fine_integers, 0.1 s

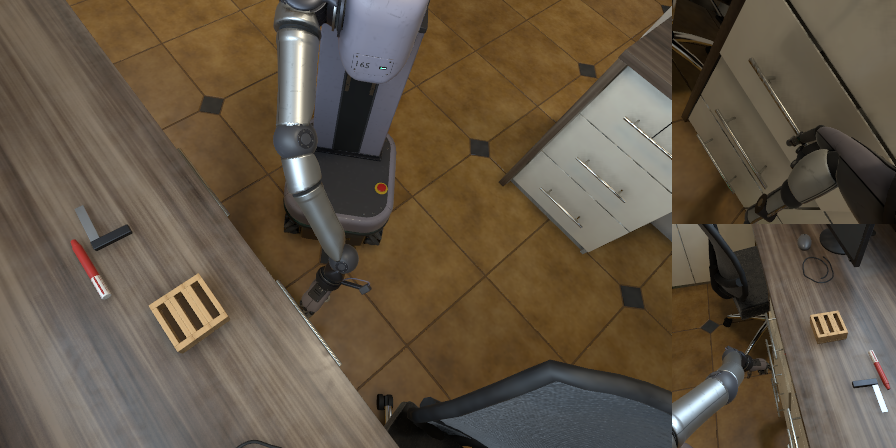R 575 -42 37, -1 0 -100, 81 -58 0, 60, tips 12 -9 104, 12 90 103, 5 36 62, -8 34 56. Camera 797 -73 1086, -41 5 -91, -11 99 11
57495,-4200,3725,-27928,-14378,139,5986,1232,-942,10357,1202,8981,10339,505,3627,6211,-848,3398,5551

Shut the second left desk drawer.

57675,-4399,3821,-27956,-14361,86,6101,1237,-950,10374,1215,9261,10250,506,3629,6221,-850,3398,5560
